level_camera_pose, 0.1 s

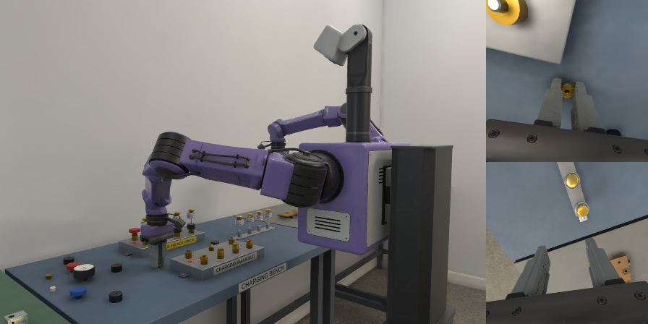R 153 167 1578, 0 100 0, -63 0 78, 50. L -266 386 1108, 0 100 0, -61 0 -79, 18. Base. Camera 405, 0 6 100, 100 0 0
R538542644500600500437500578050 L433597527500600500439500421018 B500500500

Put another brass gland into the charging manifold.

L433592527500600500439500421000
